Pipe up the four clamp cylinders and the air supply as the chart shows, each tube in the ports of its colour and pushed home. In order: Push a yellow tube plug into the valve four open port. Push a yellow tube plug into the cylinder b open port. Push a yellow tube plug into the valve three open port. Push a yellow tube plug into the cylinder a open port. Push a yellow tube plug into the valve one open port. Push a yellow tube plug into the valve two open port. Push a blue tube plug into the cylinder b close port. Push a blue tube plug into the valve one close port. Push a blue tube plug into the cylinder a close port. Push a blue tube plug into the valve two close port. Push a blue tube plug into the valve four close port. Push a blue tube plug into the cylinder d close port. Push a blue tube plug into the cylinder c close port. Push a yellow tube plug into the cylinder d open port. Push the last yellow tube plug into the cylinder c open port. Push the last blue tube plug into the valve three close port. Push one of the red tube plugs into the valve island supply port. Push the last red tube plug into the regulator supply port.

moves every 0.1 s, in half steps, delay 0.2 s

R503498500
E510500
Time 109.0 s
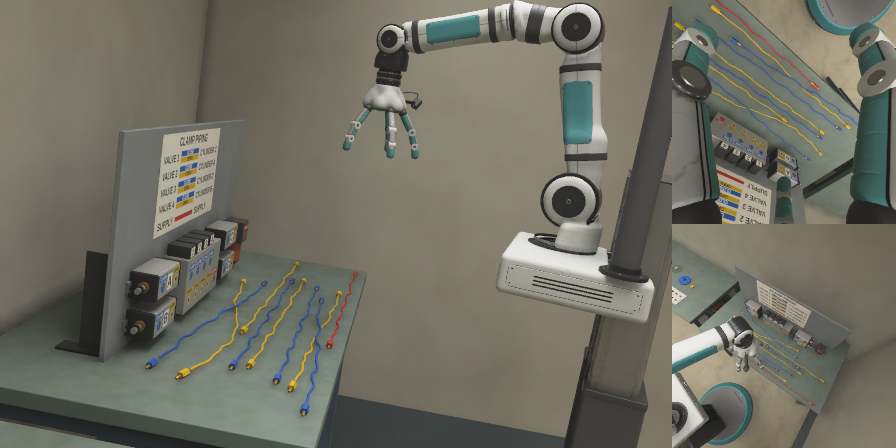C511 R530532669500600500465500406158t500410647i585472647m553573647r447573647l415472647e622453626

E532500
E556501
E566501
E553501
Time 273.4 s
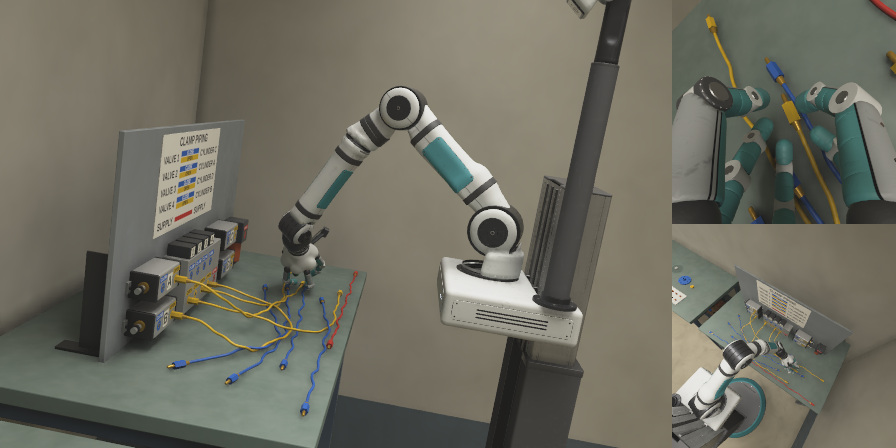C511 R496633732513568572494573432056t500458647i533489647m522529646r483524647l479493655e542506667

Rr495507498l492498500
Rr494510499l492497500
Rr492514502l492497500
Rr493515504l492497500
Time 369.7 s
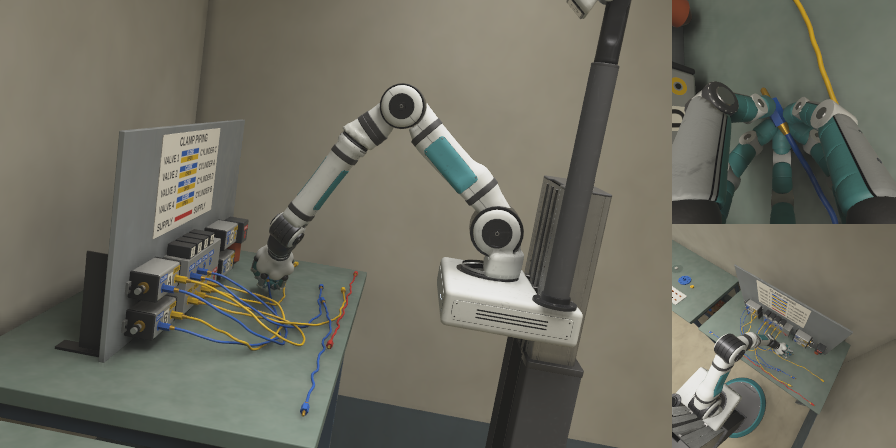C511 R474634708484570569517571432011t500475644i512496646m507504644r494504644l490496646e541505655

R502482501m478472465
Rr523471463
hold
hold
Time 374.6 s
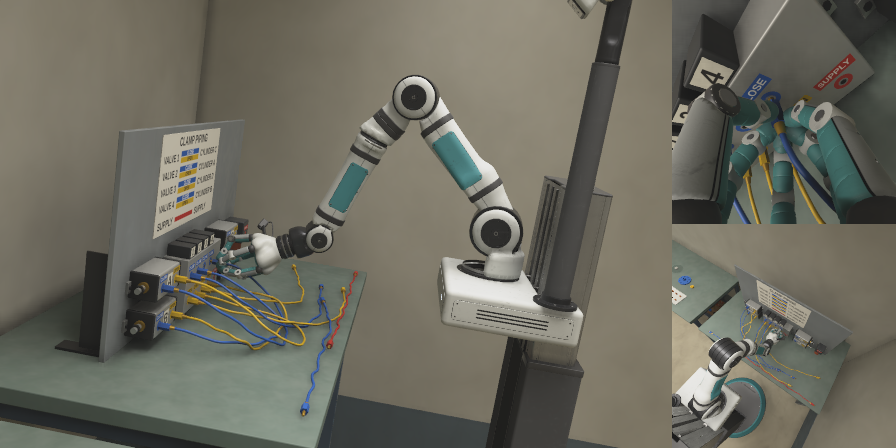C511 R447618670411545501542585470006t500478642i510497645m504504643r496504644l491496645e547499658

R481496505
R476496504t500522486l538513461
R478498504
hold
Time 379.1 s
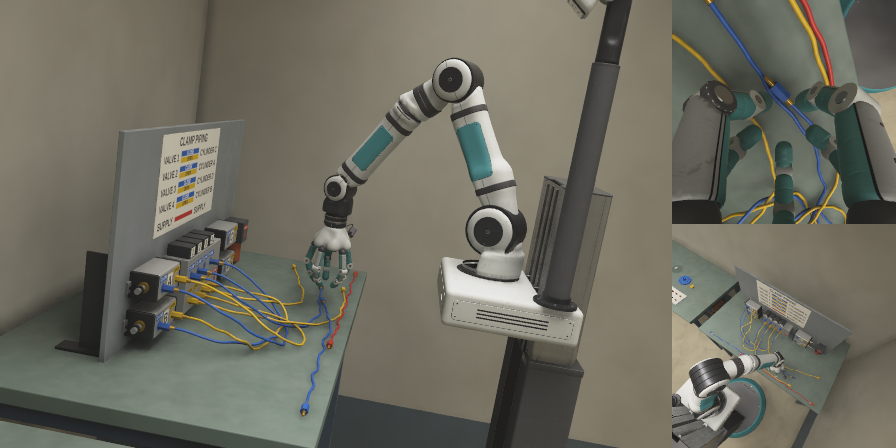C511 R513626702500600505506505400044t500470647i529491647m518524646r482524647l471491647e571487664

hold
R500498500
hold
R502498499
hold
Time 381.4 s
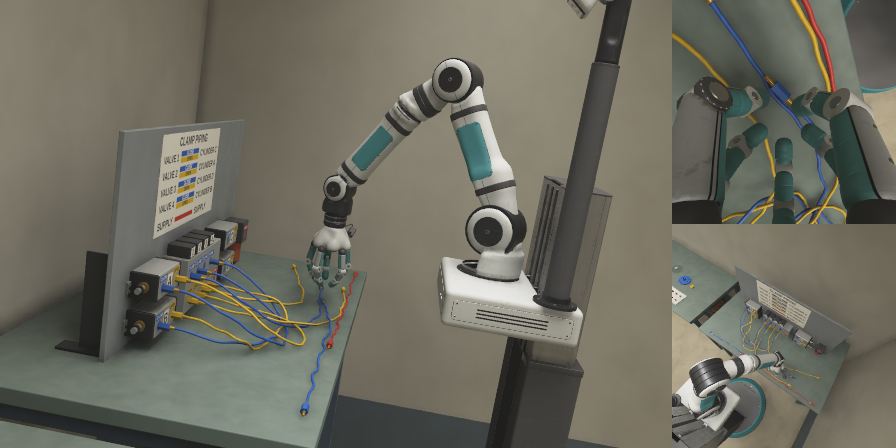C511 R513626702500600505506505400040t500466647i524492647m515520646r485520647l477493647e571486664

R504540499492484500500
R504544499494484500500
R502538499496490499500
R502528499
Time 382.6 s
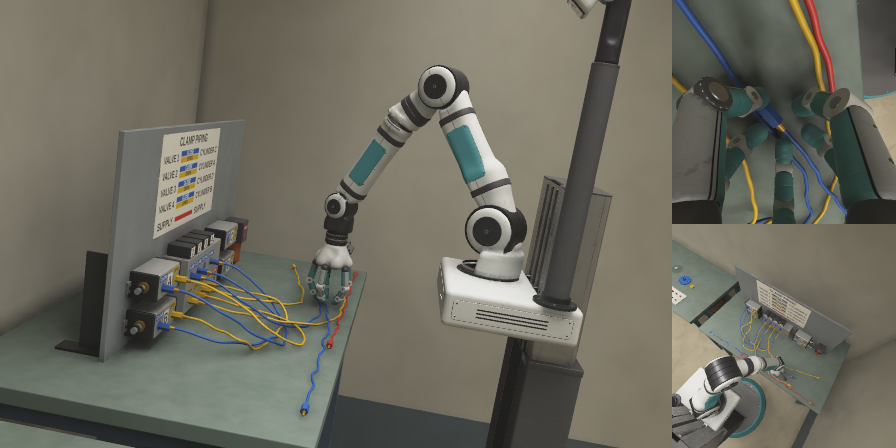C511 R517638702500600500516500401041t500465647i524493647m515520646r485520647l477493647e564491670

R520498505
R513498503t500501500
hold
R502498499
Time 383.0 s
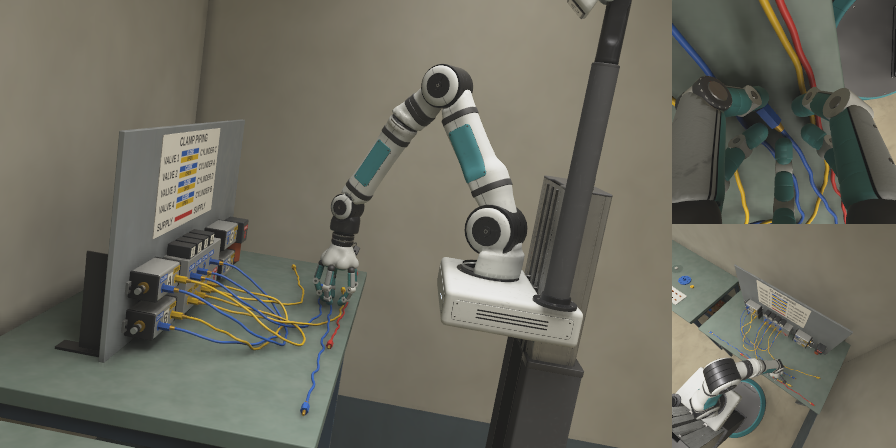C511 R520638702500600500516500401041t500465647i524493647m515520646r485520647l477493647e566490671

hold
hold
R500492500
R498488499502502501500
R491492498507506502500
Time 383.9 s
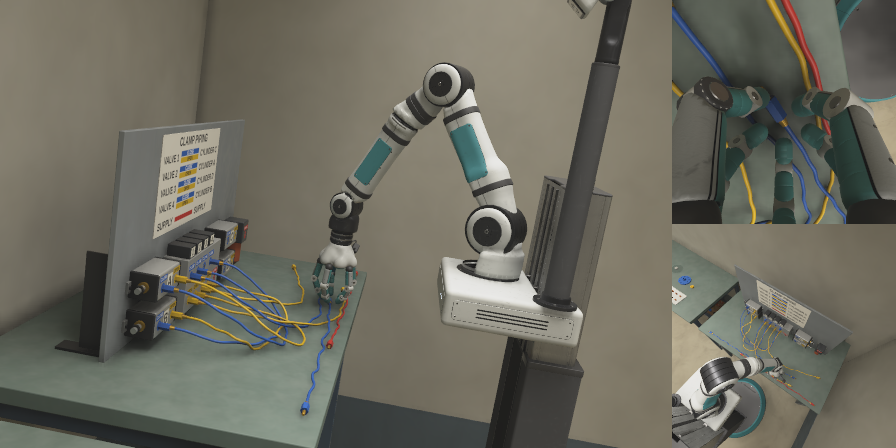C511 R518637702499600505513505401040t500466647i524493647m515520646r485520647l477493647e566490669

R502508499
R502504499
hold
Rt500499500
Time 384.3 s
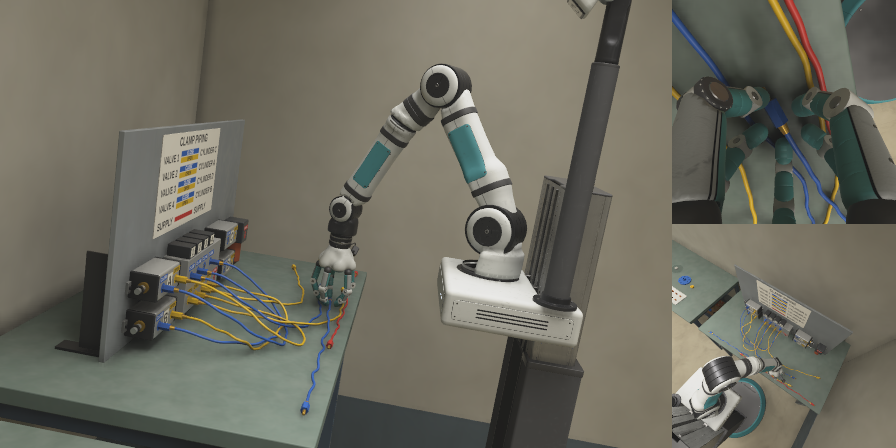C511 R518639702499600505512505401040t500466647i524493647m515520646r485520647l477493647e565491669

hold
hold
Rt500501500
R502500501
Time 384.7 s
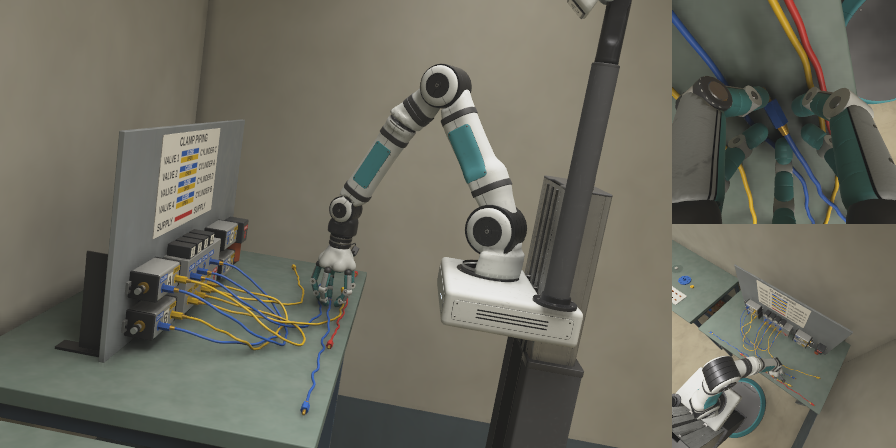C511 R518639702499600505512505401041t500465647i524493647m515520646r485520647l477493647e565491669

Rt500502499
R502500499
Rt500501500i498501500m498497500r503497500l502501500
Rt500500501
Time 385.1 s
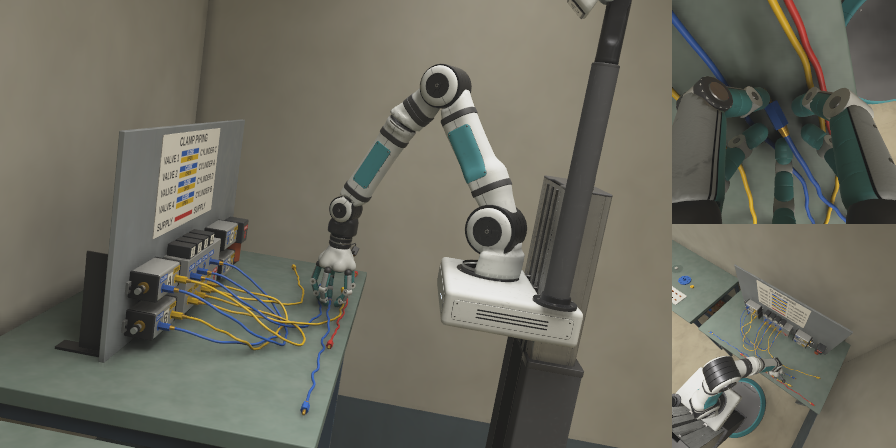C511 R518639702499600505512505401040t500466646i524493647m515520646r485520647l477493647e565491669

Rt500499501m498497500r502497500
Rt500498501i499500500m498497500r502496500
Rt500497501m498497500r502496500
Rm498497500r502497500
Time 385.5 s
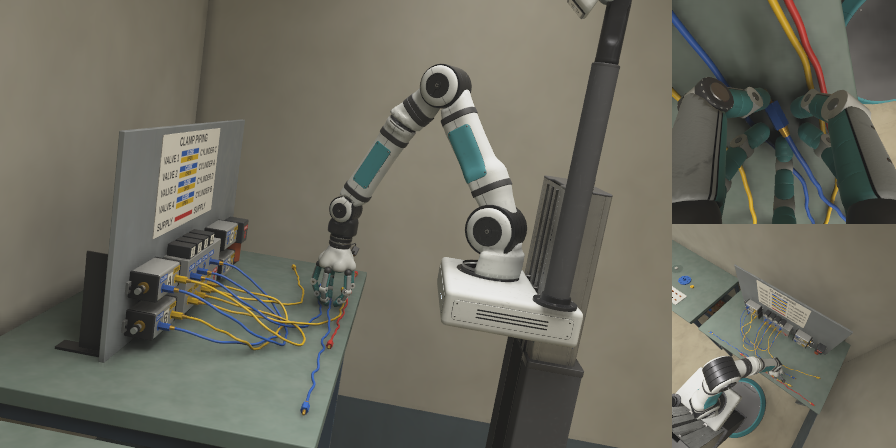C511 R518639702499600505512505401034t500466647i522493647m512517646r488516647l479493647e565491669

Rm497497500r503497500
Rm497497500r503497500
Rt500501499m498497500r502497499
Rt500503498
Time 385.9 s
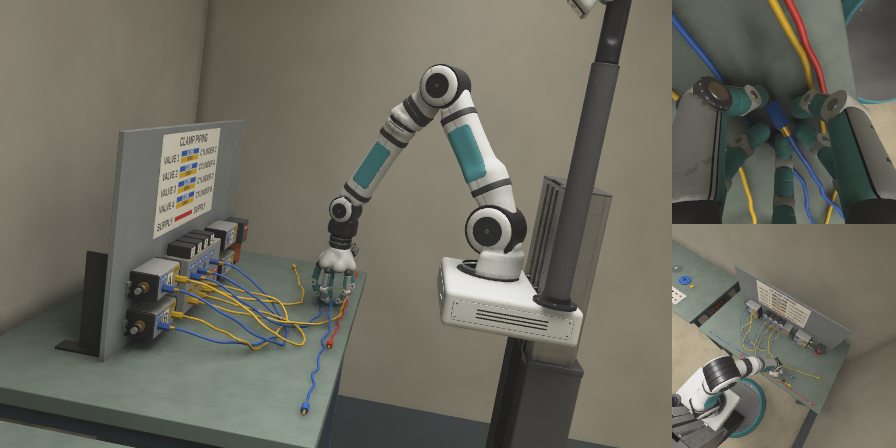C511 R518639702499600505512505401030t500464647i522493647m509513647r491513648l479493647e565491669

Rt500504498
Rt500505498
Rt500505499m499498500r501499500
R502498499504500499500t500497501i497501500m498497500r502498500l503501500
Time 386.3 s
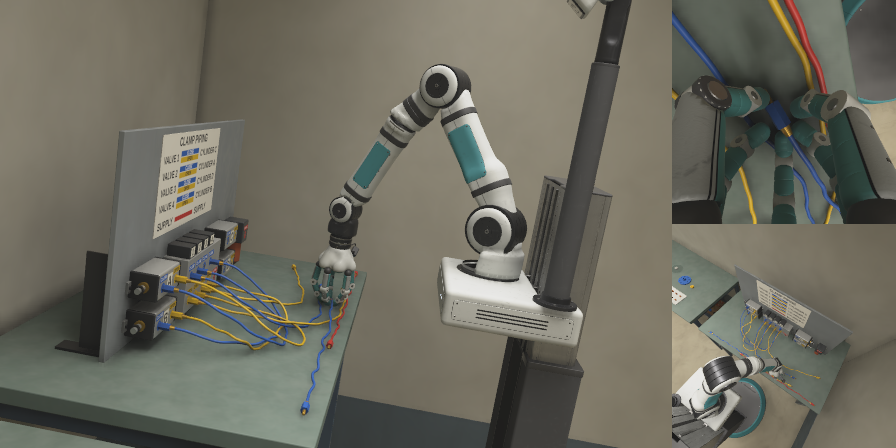C511 R518639702499600505512505401027t500467645i522493647m509512647r491512647l479493647e565491669

R504498499515500502500i495501500m499499500r501499500l505501500
R503496497522500504500
R503496495524500504500i495502500l505502500
R503496495526500503500i495502500l505502500
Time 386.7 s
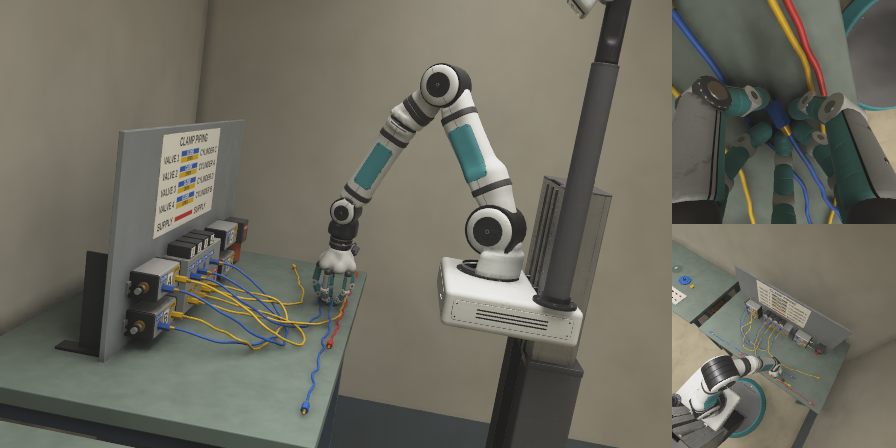C511 R518639702498599514512515402027t500464646i518494647m509511647r491511647l483494647e565490667

R501496496526500505500i495502500l505502500
R503496495524500506500i494502499l506502499
R503496495524500504500t500502500i496501498m497497498r503497498l504501498
R503496497524500504500t500507498i489503494m492491494r507491494l511503494
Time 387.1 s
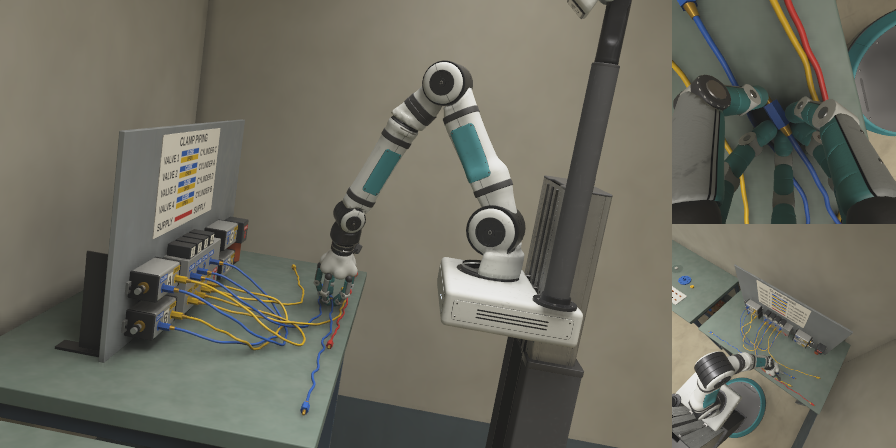C511 R518638702495595532512533406028t500464646i515496648m509512647r491512647l486496648e565489662

R503496495526500505500t500512496i483505489m488485489r511485489l517505489
R503494495535502507500t500513495i480506487m488484488r513484488l519506487
R500490494541500507500m488486489l519507487
R499492496529500507500t500505498m492490492r509489492l517507489
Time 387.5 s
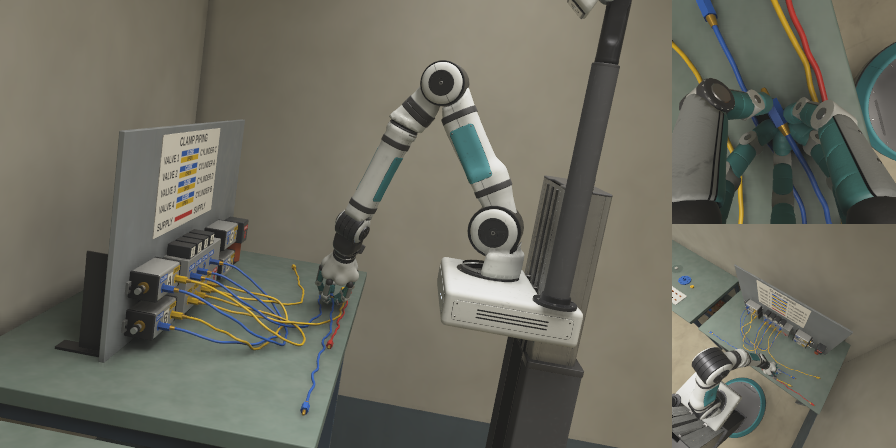C511 R518637701491583555510556417009t500474643i511495646m504504643r495505643l490495646e561490657

Ri483507489
R502498501502500501500
hold
hold
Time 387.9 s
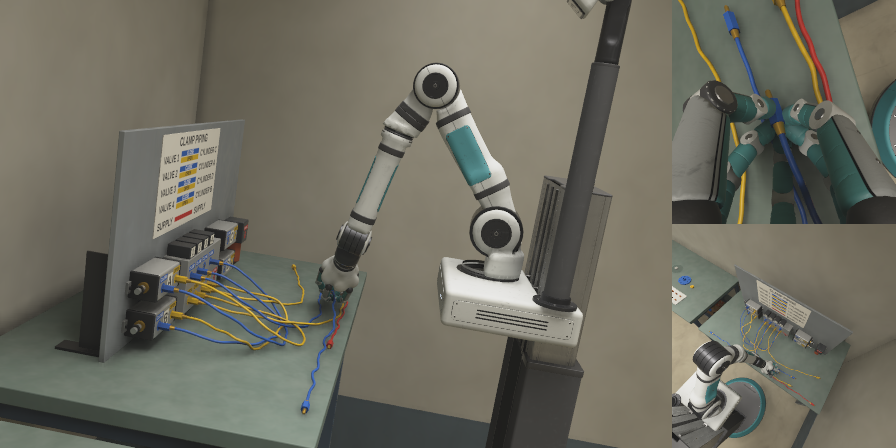C511 R518636701489578562509563423010t500475643i511495646m505504643r495505644l490495646e558491655

R500492500513500503500
R498482499524500504500t500513494i473510479m485482482r516481481l527511478
R495476497522500504500t500523486i462514463m478473467r523472465l538515462
R496474499513500503500t500523485i461514460m477472464r523471463l539515460
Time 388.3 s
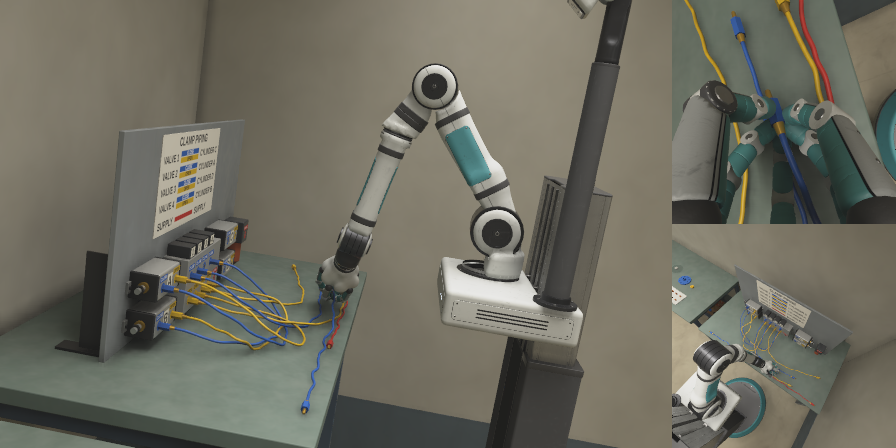C511 R517634701488572569508570429009t500475643i511495646m505503643r495504644l490495646e555492652

R498478501t500522486
R498482501m478473465
R499490502i462514461
hold
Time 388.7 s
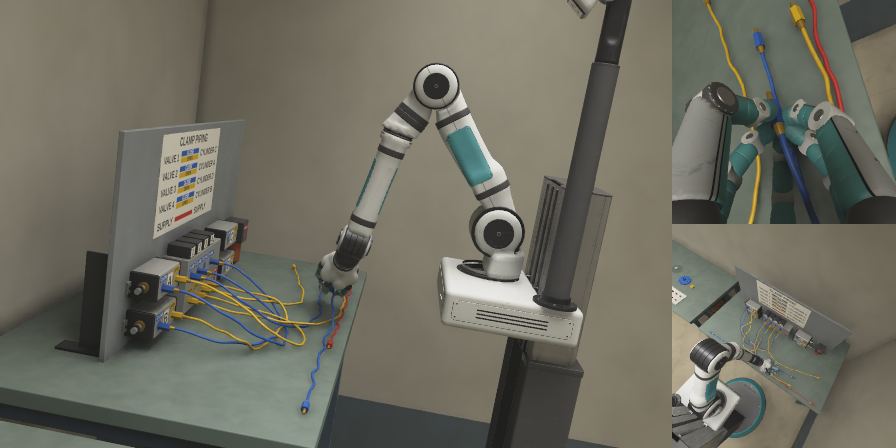C511 R516629700487567573507574433007t500477642i510495645m504503643r495503643l491495645e557491651

hold
hold
R486478502497498503500
R471458506491494506500
R461446509478486504500
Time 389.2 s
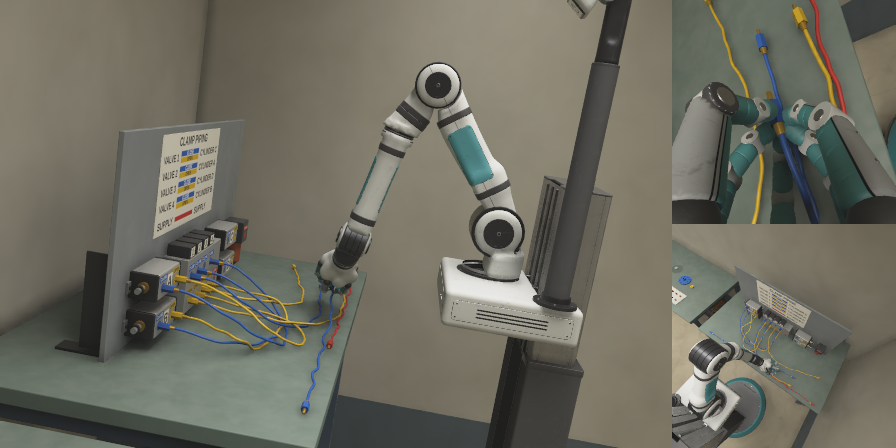C511 R516629701487568573507574433007t500477642i510495645m504503643r495503643l491495645e559490651

R453444511469476500500
R451450509467470501500
R455464508471466502500
R458474507478464504500
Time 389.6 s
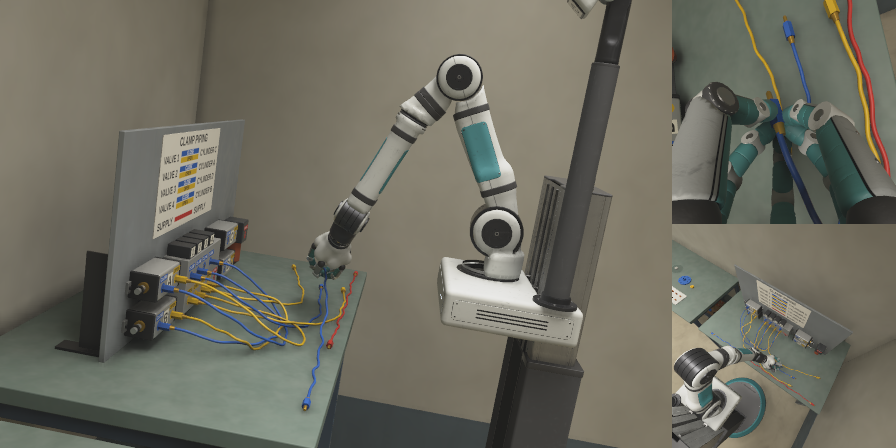C511 R506618702477578558515562423007t500477642i510495645m504503643r495503643l491495645e575483652

R464484506485470506500
R472490505489474507500
R476494504493476506500
R478496502493478506500
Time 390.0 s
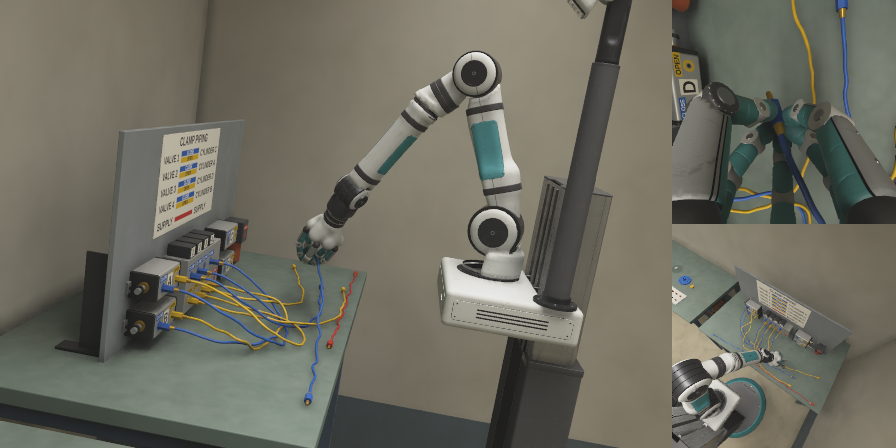C511 R496614702464585539532551420007t500477642i510495645m504503643r495503643l491495645e579482655

R470498504492472510500
R453504509495458518500
R449510510497452519500t500521487i461515460
R456514508503460520500
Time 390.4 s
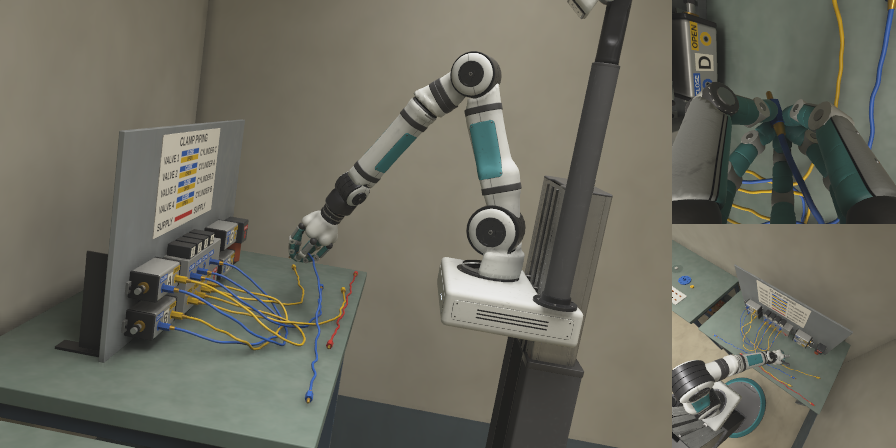C511 R488614703448583523548550428007t500477642i510495645m504503643r495503643l491495645e577483659

R464516506506468521500
R465516508510470522500
R459524509515466525500
R453534511522466529500
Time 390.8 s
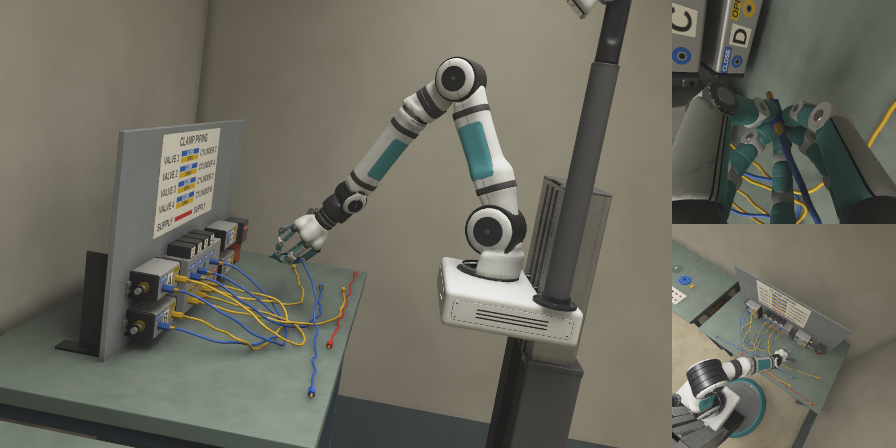C511 R479617704434574511557559442007t500477642i510495645m504503642r495503643l491495645e569488666

R447546512530466533500
R443556511536468534500
R446556508528478526500
R456548506514490513500t500522486m477472465l539515460
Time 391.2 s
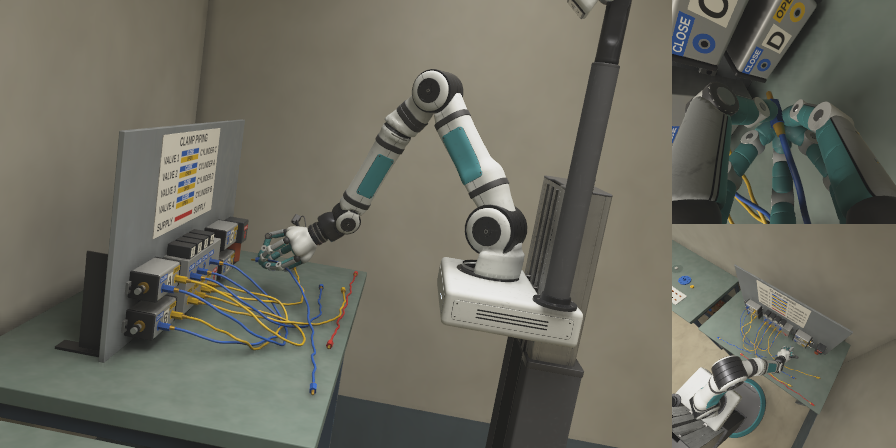C511 R466626706416554504551582474007t500477642i510495645m504503642r495503643l491495645e555500678

R475528501505496505500
hold
hold
R502498499
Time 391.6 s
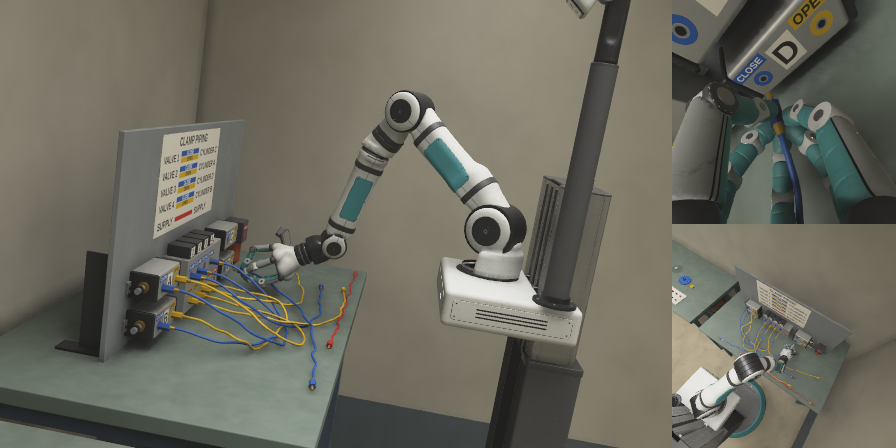C511 R459633707413549504548586482007t500477642i510495645m504503643r495503643l491495646e548509682

hold
hold
R488498501501498502500
R476498502
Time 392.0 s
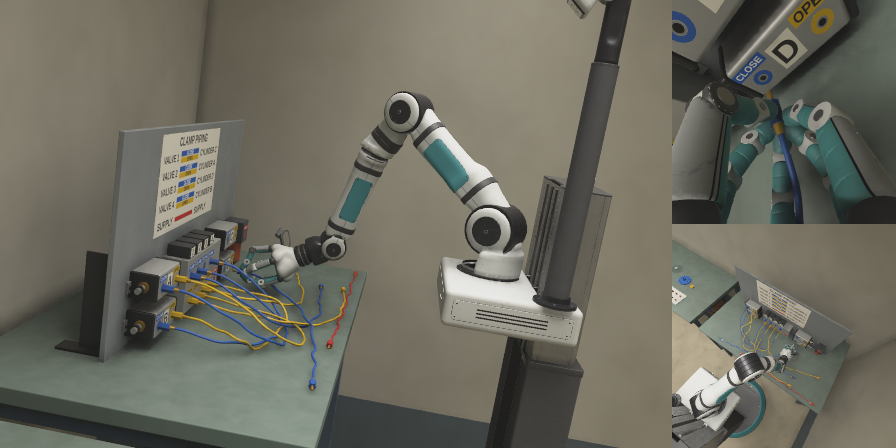C511 R459633707413549504548586482007t500477642i510495645m504503643r495503643l491495646e548509682

R476498504
R486498502
R492498500
R496500499
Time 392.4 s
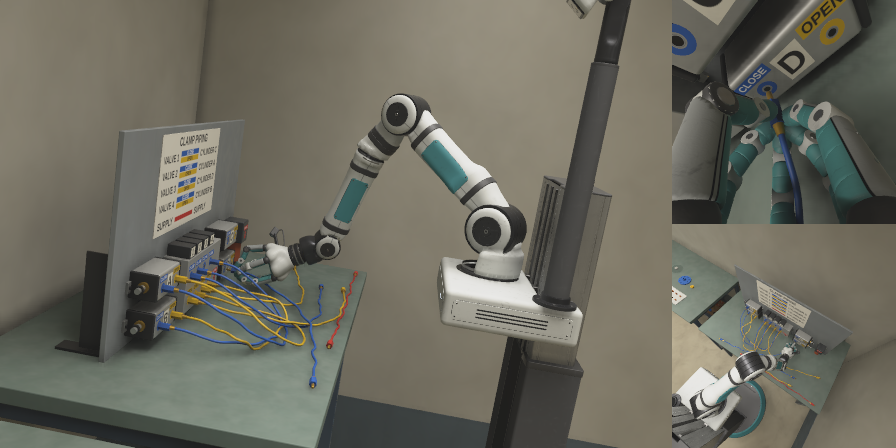C511 R454633708413548503547586482007t500477642i510495645m504503643r495503643l491495646e546511682

R494498502
R492498502
hold
hold
